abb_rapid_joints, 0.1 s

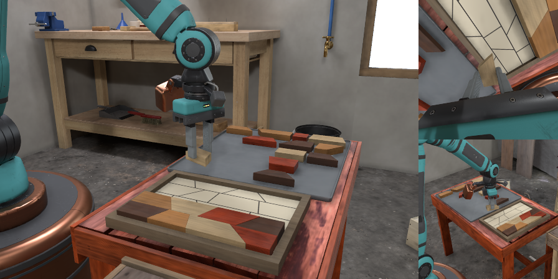R joints -11 9 124 0 46 -143, 624 108 652, 1 0 -100, -45 -89 0, 34. Camera 939 -603 926, -36 88 -30, 93 38 -1
MoveAbsJ [-10.9,9.1,124.0,-0.1,46.4,-142.6], vmax, fine, tool0;
g_MoveTo 34.0;

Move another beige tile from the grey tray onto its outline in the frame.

MoveAbsJ [-10.5,7.3,128.3,-0.1,44.3,-163.6], vmax, fine, tool0;
g_MoveTo 24.0;
